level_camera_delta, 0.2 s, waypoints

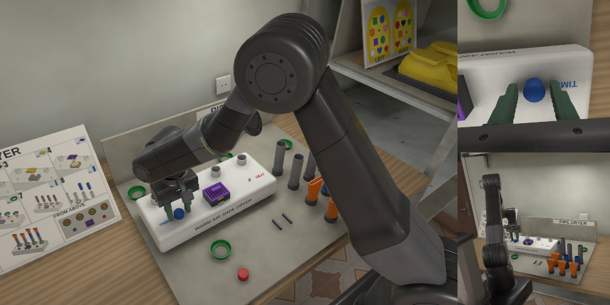R -133 643 531, 0 100 0, -83 0 -56, 41. Base. Camera 743, 0 63 77, 100 0 0

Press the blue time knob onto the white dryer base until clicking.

R499500500500500499502 B500500500
